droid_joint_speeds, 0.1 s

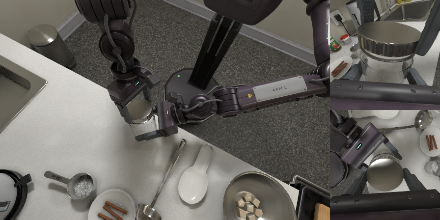R joints 92 25 -74 63 -84 -1 -136, 651 -100 185, 22 30 -93, 97 -15 19, 81. L joints 76 26 -97 80 -6 -8 -120, 676 -86 107, 60 -71 -38, -80 -49 -35, 85. Torso joints 777. Camera 799 29 652, -36 -12 -92, -47 88 7

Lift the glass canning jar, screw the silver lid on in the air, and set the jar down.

[-0.05, -0.04, 0.08, -0.06, -0.04, -0.08, 0.72, 0.35, 0.00, 0.00, 0.00, 0.00, 0.00, 0.00, 0.00, 0.32, 0.000]
